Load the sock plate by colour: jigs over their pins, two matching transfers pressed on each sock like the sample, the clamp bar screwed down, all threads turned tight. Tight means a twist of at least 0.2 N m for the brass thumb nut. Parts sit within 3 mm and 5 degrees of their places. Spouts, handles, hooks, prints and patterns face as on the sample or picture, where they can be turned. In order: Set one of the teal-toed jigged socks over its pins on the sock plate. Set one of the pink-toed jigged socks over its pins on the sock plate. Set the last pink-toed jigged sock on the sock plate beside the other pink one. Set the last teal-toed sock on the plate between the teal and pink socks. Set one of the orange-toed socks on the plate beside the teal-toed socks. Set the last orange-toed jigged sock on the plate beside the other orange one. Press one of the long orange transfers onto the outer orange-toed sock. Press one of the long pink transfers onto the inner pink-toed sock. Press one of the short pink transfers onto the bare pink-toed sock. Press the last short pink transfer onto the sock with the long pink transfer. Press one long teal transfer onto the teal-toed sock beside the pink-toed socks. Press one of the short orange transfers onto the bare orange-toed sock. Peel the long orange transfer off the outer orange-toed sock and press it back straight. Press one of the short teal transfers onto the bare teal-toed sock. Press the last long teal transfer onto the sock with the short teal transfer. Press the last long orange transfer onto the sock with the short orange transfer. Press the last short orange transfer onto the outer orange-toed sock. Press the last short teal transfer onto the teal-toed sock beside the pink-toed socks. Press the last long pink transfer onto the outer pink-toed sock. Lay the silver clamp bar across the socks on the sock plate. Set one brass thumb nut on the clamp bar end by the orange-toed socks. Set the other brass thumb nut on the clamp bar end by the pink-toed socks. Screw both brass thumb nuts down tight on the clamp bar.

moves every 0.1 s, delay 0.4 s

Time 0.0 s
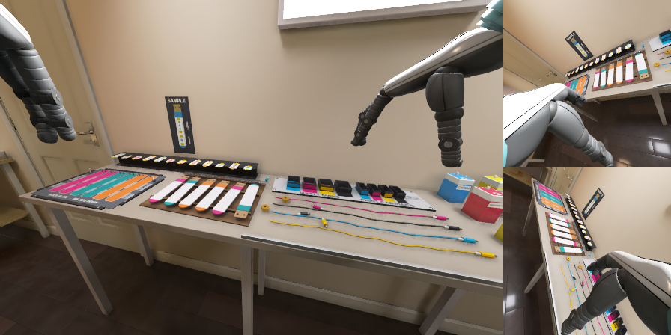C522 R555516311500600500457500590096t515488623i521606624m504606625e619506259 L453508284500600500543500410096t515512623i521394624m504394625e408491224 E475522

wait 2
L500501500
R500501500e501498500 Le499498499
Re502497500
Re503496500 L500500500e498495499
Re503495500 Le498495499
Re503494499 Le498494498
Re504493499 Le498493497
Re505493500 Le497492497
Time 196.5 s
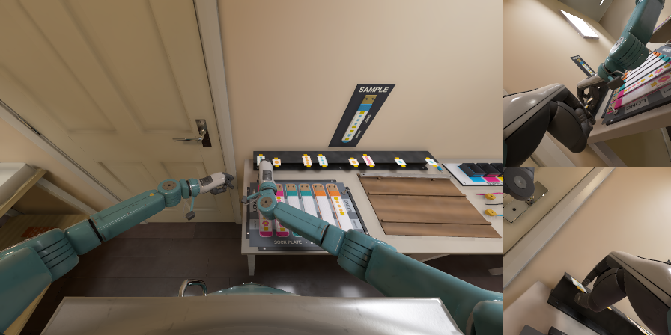C550 R511640370496564576509424564005t515532624i516561626m507543574e562601272 L480640342551581529430559459000t521456580i518452624m506456575e398590267 E500550

R500499500t500504500i500495500
Rt500504500
Rt500504500i500499499
Rt500502499i501494498
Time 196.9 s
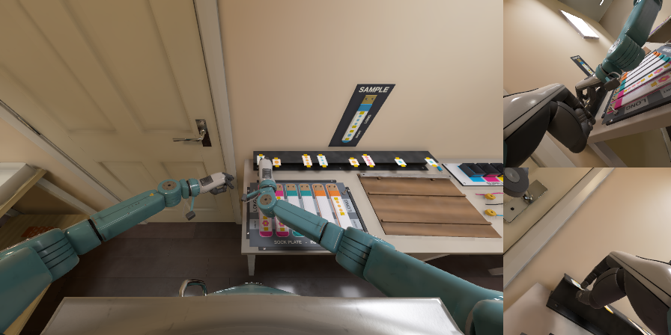C550 R511639371496564576509424564000t515536624i516556626m507543574e562601273 L480640342551581529430559459000t521456580i518452624m506456575e398590267 E500550

Rt500504498i501492497m500500497
R500500501t500505498
R500499500t501507498i501496499m500500497
R500496501m500500497
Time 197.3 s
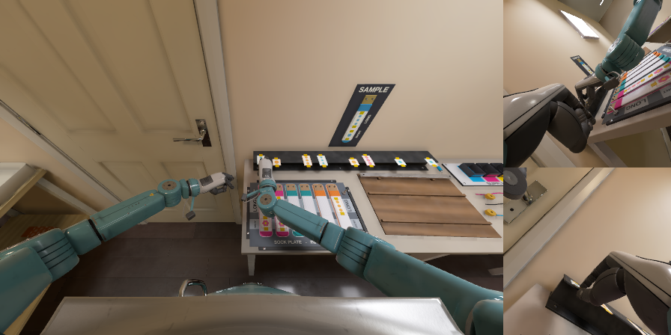C550 R511639371496564576509424564000t515538625i516554626m507543574e562601273 L480640342551581529430559459000t521456580i518452624m506456575e398590267 E500550

R500493502m500500497e504497504
R499490504t500505499m500500497
R499487505m500500497
R500483505 L502500500
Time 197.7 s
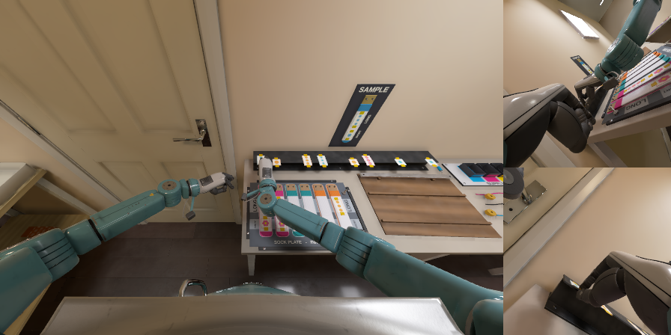C550 R511638371496564577509424564000t515537624i517550625m507544571e562601273 L480640342551581529430559459000t521456580i518452624m506456575e398590267 E500550

R500479504 L505501501
R504478498 L513501501499500501500
R511481489 L523501501499500503500
R520489477500501500500 L531501502498500504500
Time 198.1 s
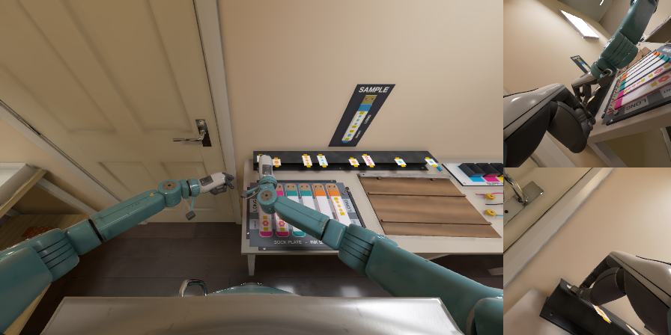C550 R511634373496564576509424564000t515540624i517551626m507544567e564600275 L480640342551581529430559459000t521456580i518452624m506456575e398590267 E500550

R528499465 L535501502498500504500
R534505458500501500500e541506471 L536501502498500504500
R536507456501502500500e541502469 L536502502498500504500
R536507455 L535502502497500504500
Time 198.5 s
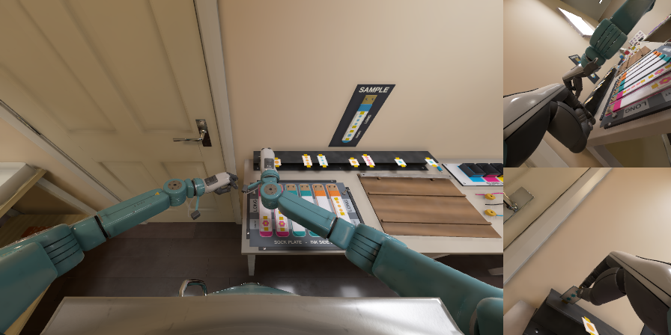C550 R513626371497565576509424565000t515539624i517551626m507544566e569600273 L485640342549582529429557459000t521456580i518452624m506456575e400589270 E500550

R536508455500502500500 L535502502497500504500
R534510457 L535502502498500504500
R528512461 L536502503498500504500
R519516467500501500500t501504498 L535501503498500504500
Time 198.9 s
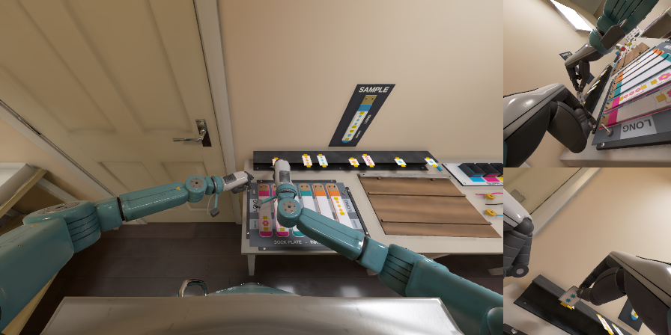C550 R526627355498564576510424564000t515539624i517551626m507544566e585603262 L500641343545586526426552457000t521456580i518452624m506456575e408584282 E500550

R510520475 L535501503498500504500
R504522483 L535502502498500504500
R501521487 L534502502498500504500
R500518489 L528501502498500504500
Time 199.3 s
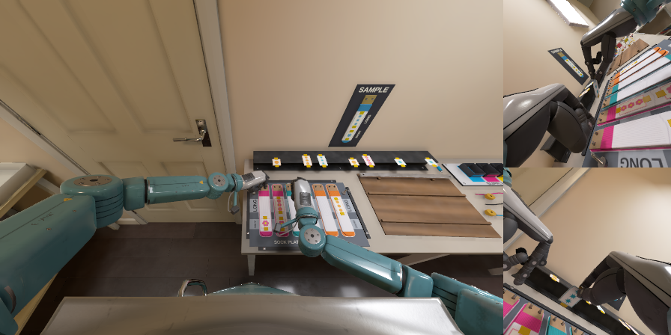C550 R541631335499565576512424564000t515539624i517551626m507544566e601600246 L517642344539589523423545455000t521456580i518452624m506456575e425575296 E500550

R499514491 L519500501
R499510492e498501499 L510500500
R499507493 L503500500
R500504496
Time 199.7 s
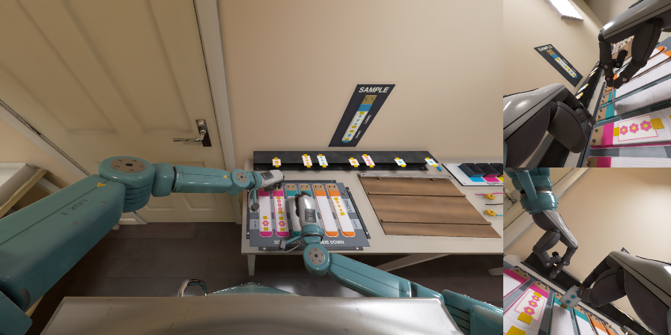C550 R543639328500565576512424564000t515539624i517551625m507544566e600601242 L529643345535592520421540454000t521456580i518452624m506456575e437571300 E500550

hold
R500501499
hold
hold
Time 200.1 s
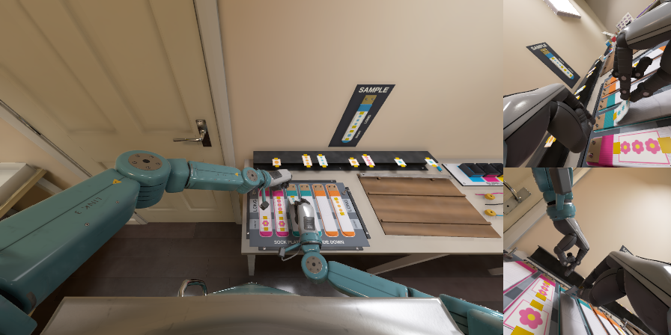C550 R543644325500564576512424564000t515539624i517551625m507544566e599602241 L534643345533593519420538454000t521456580i518452624m506456575e444569300 E500550

hold
L504502496501500498500
R501500501 L507504491503500495500
R501502500 L511506485505500491500
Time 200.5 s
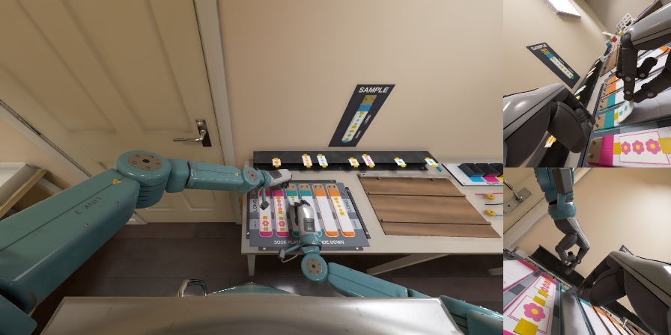C550 R543644324500565576512424564000t515539624i517551625m507544566e599602241 L534643345533592519420538454000t521456580i518452624m506456575e444569300 E500550

R501504499t502505499 L513506482507500488500
R500506497 L512507484507500488500
R500506497 L509508488506500490500
R500506497 L504510493
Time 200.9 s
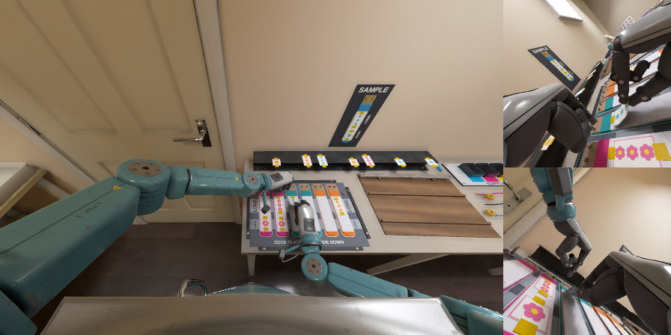C550 R543645324500565576512424564000t515539624i517551625m507544566e599602241 L538644342539589523423545455000t521456580i518452624m506456575e442578296 E500550

R501506497 L500511497501499498500
R500504498 L500509500
R500502499 L500510500
R500501500 L499509500
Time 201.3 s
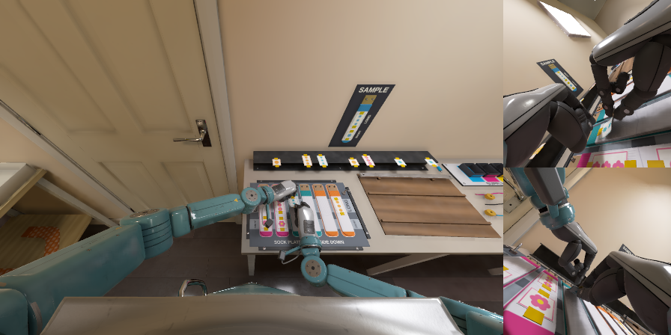C550 R543647323500565576512424564000t516539624i517551625m507544566e599603240 L542647337550582528429558459000t521456580i518452624m506456575e443594282 E500550

Rt501504499i500497499 L498509499
Rt500501500i500499500 L497509499
R500499500t500499500i500501500 L497510499
Rt500499500 Li500502499
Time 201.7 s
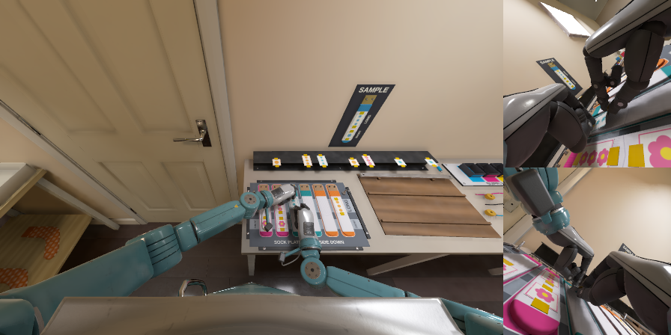C550 R543648323500565576512424564000t516539624i517551625m507544566e598603240 L542651337551581529430559459000t521456580i518452625m506456575e447600274 E500550

R501498501t500498500i500502500 L498509499i500504499
R501498501t501497500i500503500
R500498500t500494500i499507500m500500501 Li501507498
R500498499t500492500i499508500m500500504 Li501507498
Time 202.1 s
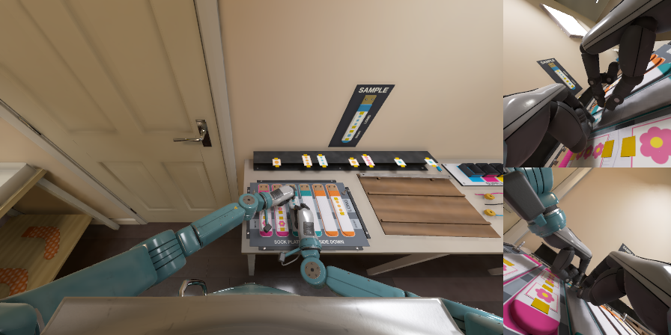C550 R543648323500564576512424564000t515538624i517552626m507544566e598603240 L541652337552580530431560460000t521456580i517449626m506456575e449602271 E500550

R500499498t500492499m500500506 Li501506498
R500499496 Li501507498
R500499495t500496499i499501500m500499503 Li501508497
R500499495t499499500m500500502
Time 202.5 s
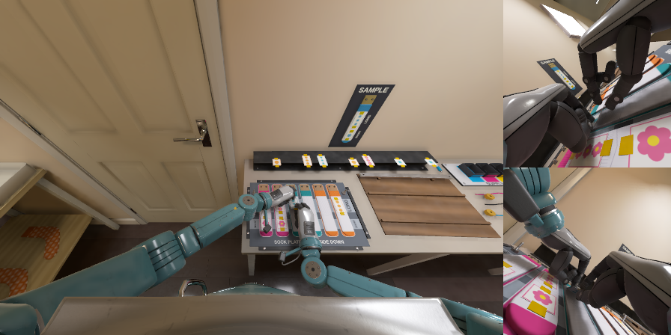C550 R543647323500565576512424564001t515534625i517556625m507544567e598603240 L541652336552580530431560460000t521456580i517448626m506456575e449602271 E500550

R500500497t500504501
R500500497t500506501 Li501507498
R500500495
R500500492 Li501508497
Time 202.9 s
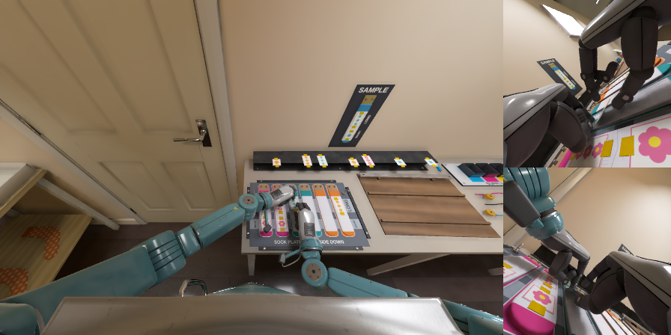C550 R543647322500564576512424564009t515527624i516561625m507543573e599603240 L541652337552580530431560460000t521456580i517449626m506456575e449602271 E500550

R500500490 Li502510496
R501500492 Li502511496
R501500495 Li502513495
R500500498 L498509500i502514495
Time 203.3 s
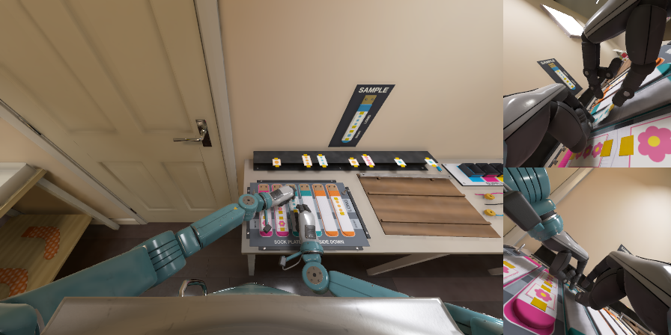C550 R543647319500565576512424564005t515532625i515561625m507543574e599602238 L541652336552580530431560460000t521456580i517448626m506456575e449602271 E500550

hold
Li502511496
Li502511496
hold
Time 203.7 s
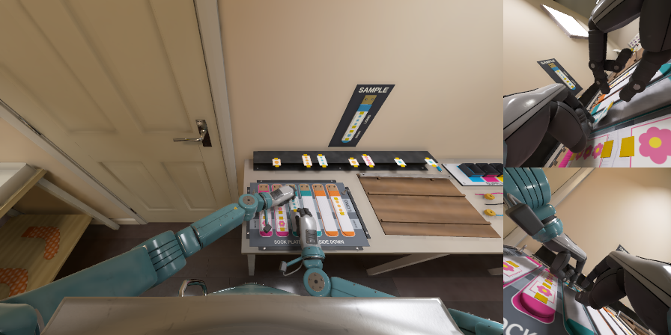C550 R543647316500565576512424564004t515533625i515561625m507543574e600602236 L541652337552580530431560460000t521456580i517449625m506456575e449602271 E500550

hold
Li502511496
R501501501
hold
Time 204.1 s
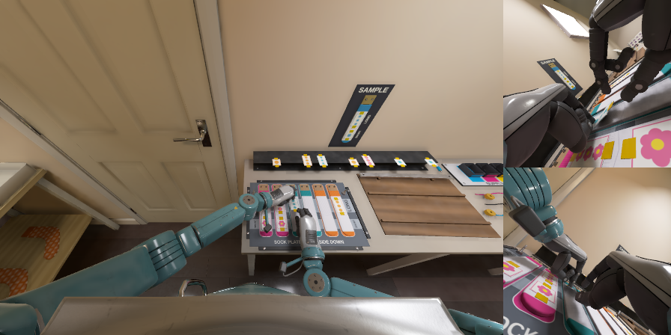C550 R543647316500565576512424564004t515533625i515561625m507543574e600602236 L542652337552580530431560460000t521456580i517451625m506456575e449602271 E500550

Li502512495
R500500501
hold
hold
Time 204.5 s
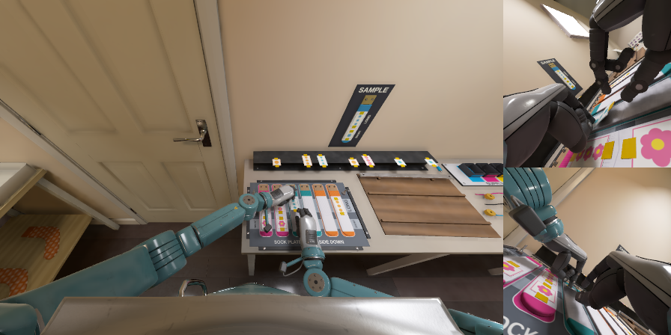C550 R543647316500565576512424564004t515533625i515561625m507543574e600602236 L542652337552580530431560460000t521456580i517451625m506456575e449602271 E500550

R501500501t500496500i500504500 L498507500
L499504500
R502499501 L500500501
R502498500 L501496502i502512495
R503497500 L500497502
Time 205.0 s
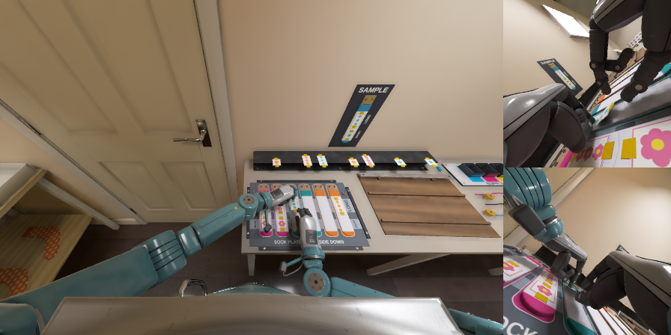C550 R543647316500565576512424564004t515533625i515561625m507543574e600602236 L542652337552580530431560460000t521456580i517451625m506456575e449602271 E500550

R503498500 L499500503
R502498500 L499504502i500502499
R502498500 L499507501
R503498500 Li500501500e502501499
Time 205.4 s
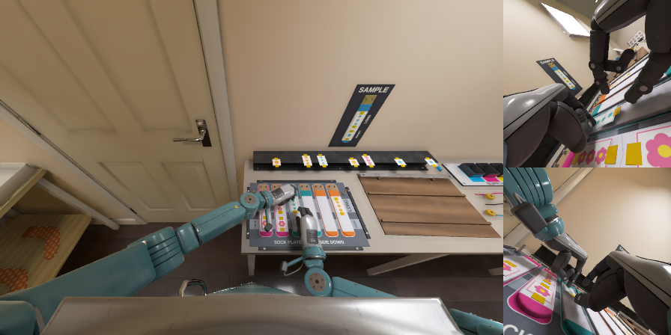C550 R544646316500565576512424564009t515529625i516564625m507544574e601602236 L542651337551581530430559459000t521456580i518459622m506456575e448601273 E500550

R503498501 L499504500i500502499
R503498501 L500500497i500501499
R503498501 L502496492
R503498500 L502496484i500501500
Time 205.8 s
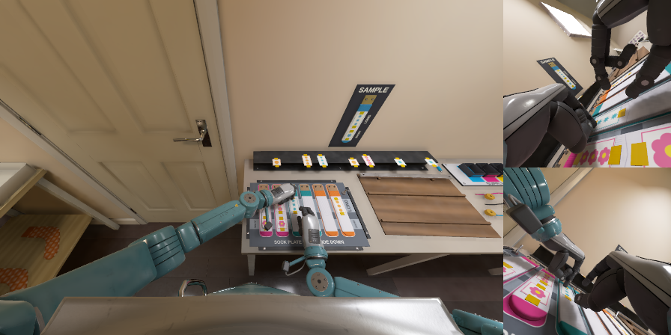C550 R545645316500565576512424564010t515529625i516564625m507544574e602601236 L542651338551581529430559459000t521456580i519460621m506456575e449601273 E500550

R502498500 L501500480i500499500
R502498500 L499505484i499497501
R503498500 L498507491
R503498500 L499503497
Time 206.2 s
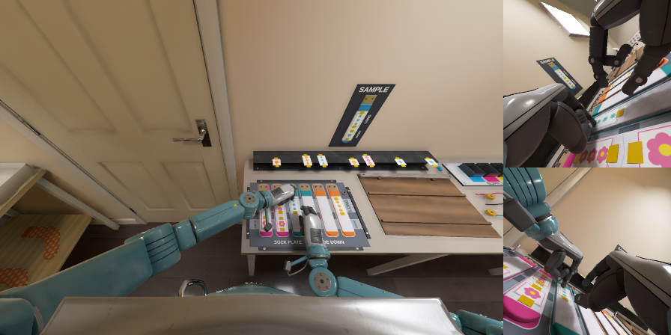C550 R546644316500565576512424564010t515529625i516564625m507544574e603600235 L542650336551581529430559459000t521457581i518458622m506456575e445600275 E500550

R503498500 L501500497i500497501
R502498500 L502497492
R502498500 L501495485i499497501
R502497500 L500498482i499497501
